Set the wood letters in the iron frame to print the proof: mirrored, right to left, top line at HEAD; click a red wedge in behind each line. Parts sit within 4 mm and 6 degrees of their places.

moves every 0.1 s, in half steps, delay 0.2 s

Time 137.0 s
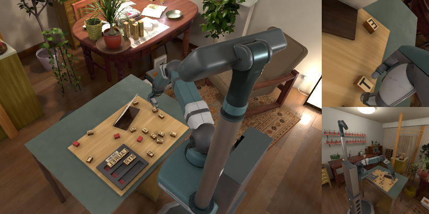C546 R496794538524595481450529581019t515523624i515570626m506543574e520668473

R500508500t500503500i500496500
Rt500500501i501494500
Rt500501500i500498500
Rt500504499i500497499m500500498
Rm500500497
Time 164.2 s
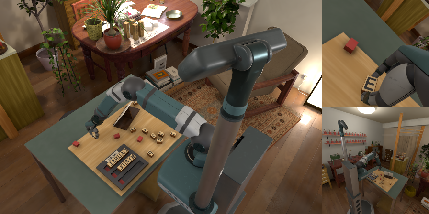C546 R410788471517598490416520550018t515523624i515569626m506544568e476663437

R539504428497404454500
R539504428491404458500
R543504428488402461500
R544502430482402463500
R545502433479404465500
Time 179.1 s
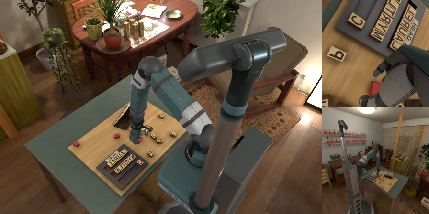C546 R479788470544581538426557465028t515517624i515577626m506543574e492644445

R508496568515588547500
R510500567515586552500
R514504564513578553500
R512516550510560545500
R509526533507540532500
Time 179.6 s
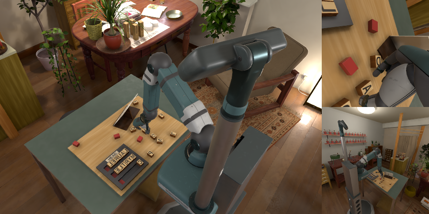C546 R481788487529594519412518543028t515517624i515577626m506543574e501645454

R504520515504518515500
R502508505502506505500
hold
hold
R500514500
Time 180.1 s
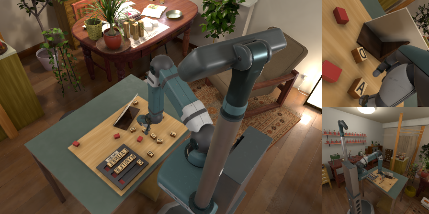C546 R481792493514597517424500565028t515517624i515577626m506543574e504652460

R500528500t500505500i500494500
R500532500
R500526500t500505500i500494500
R501514498t500504500i500493500
R501506498t500504500i500493500
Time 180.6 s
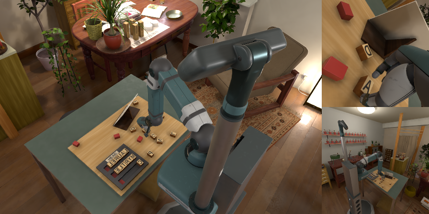C546 R481797493514597517424500565022t515521624i515572626m506543574e503657462

Rt500501500i500498500
Rt500503499i501495498m500500499
Rt500504499m500500497
Rt500506499i500494499
R501500503496506503500m500500497
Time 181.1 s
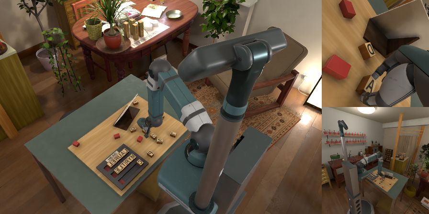C546 R482799493514597517424500565019t515522624i515568625m507543573e502659462

R503500504486530515500m500500497
R504500506475554530500i501495499
R505500507472568540500
R509502504475570543500
R511504501480568546500
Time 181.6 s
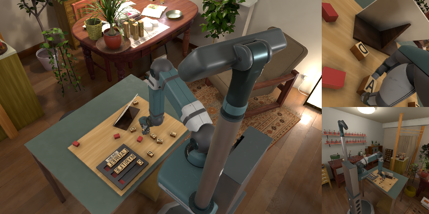C546 R481799493502600502444499583018t515522624i515568626m507544569e504658463

R511498501488556543500
R504474500498518514500
R497452496503478484500
R490448471506462474500
R485458438502460477500
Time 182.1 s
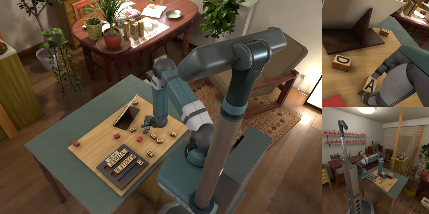C546 R482795493475597496481499598018t515522624i515568626m507543569e506659465

R482476407499466484500
R479492390495472491500
R479500381494476495500t502505499
R479500381495474496500
R477500381495472496500
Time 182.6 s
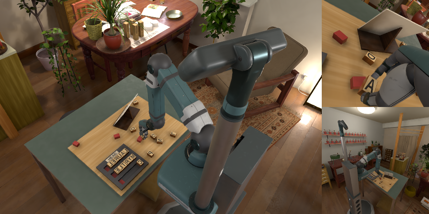C546 R479788472492599491451504587018t515522624i515568626m507543569e501647455

R476500378494470495500
R477502381494468495500
R478504383495468496500
R482512407496474498500
R486518436496482498500
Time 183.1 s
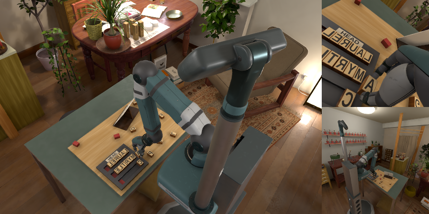C546 R475788441500599486430510571018t516522624i515568626m507543569e487646441

R491514467496490498500
R495504487498496499500
hold
hold
R500500500
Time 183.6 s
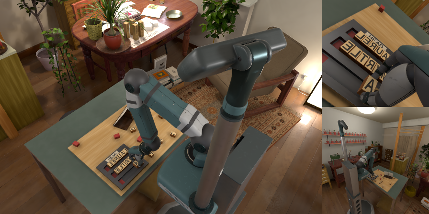C546 R473791430504599484422512562018t516522624i515568626m507543569e479649432

hold
R501506503t499505499
R501514503502500501500
R503518504
R503520504
R501516503
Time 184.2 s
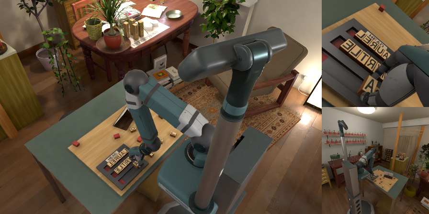C546 R473793430503599485422512562018t515522624i515568626m507543569e479651433

R501510503
R498506504
R496504503
R498504504503500504500
R504508502505500509500
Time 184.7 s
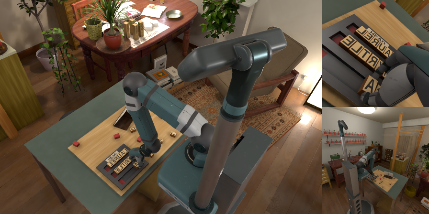C546 R473796431503599485422512562018t515522624i515568626m507543569e477655434

R506510501507502512500
R507508499508502515500
R507504499507502512500
R504502500504500506500
hold
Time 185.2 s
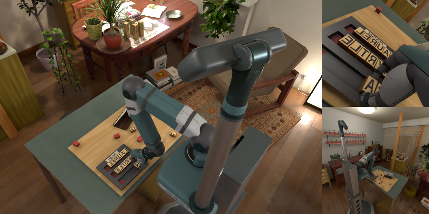C546 R474798431494599491422501563019t515522624i515568625m507543568e476661436

hold
Rt500503500i500498500
Rt501500500i500499500
Rt500498500i500502500
R500494500t500496500i500504500
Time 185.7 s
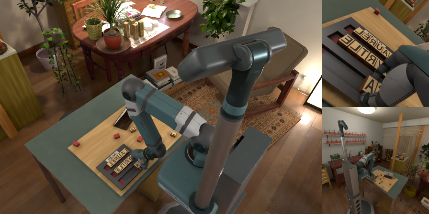C546 R474798431492599492422499563019t515522624i515568626m507543568e475664436

R501472503
R507452508504498500500t500497500i500505500m500500501
R527452533517492497500i500506500m500500503
R545468559531486490500m500500504
R558484579540482486500m500500504
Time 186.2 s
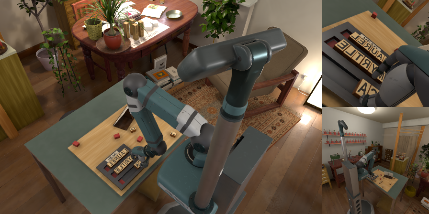C546 R475791433493600495421498562026t515518624i515574626m507543569e477658436

R565496586544480481500
R567502587547480476500
R568504590549480472500
R568506590548482470500m500500501
R566510585544484468500
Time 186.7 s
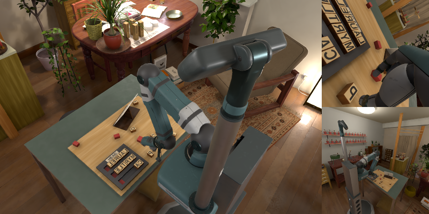C546 R491788455506594532411491545028t515517624i515577626m507543573e490657452

R551520564533488473500
R531526541520492481500
R515520520511496490500
hold
hold
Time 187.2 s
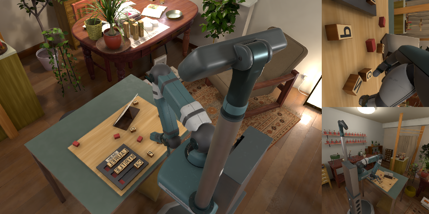C546 R504792473520577560405500532028t515517624i515577626m507543574e503667465

hold
R500512500
R503526499t500505500i500494500
R503530499
R501528498t500505500i500494500
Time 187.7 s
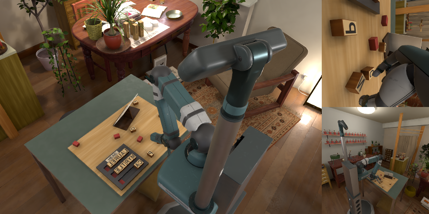C546 R504794473520577561405500532028t515517624i515577626m507543574e503670466

Rt500504500i500493500
R498506499t500504500i500493500
Rt500499500i500497499
Rt501504499i501495498m500500498
Rm500500497
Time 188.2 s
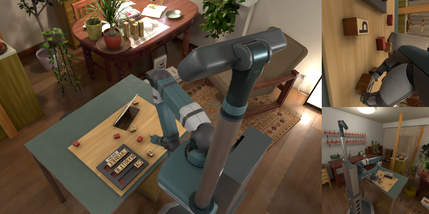C546 R504799473520577561405500532019t515522625i515569626m507543574e503676467

Rt501506499m500500497
R502500501497502501500i500496500m500500497
R500498504480516508500m500500497
R501496507464532516500
R500496509456546523500
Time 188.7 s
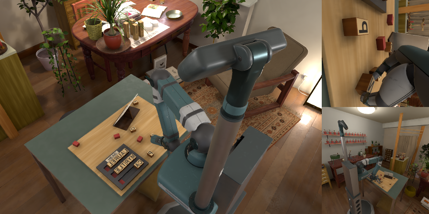C546 R505799473521578558406500534019t515522624i515569626m507543570e503675467

R502498510456554528500
R502498510459562534500
R505498509462568537500
R507498508469572541500
R508500506474574545500
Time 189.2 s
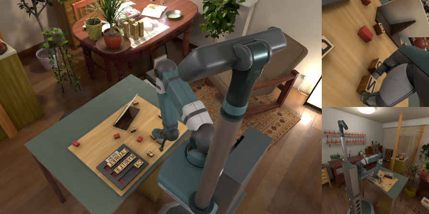C546 R505799474515598515432499574019t515522624i515569626m507543569e508662467

R510502503481574549500
R511504501487572549500
R512504499496566551500
R510500498500554547500
R504476497500520518500
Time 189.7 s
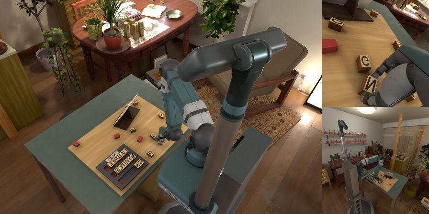C546 R505799474474597499493500600019t515522624i515569626m507543569e514664470

R495452497500484487500
R478446481500462473500
R463456458499456475500
R445474434496458485500
R433490417494460490500
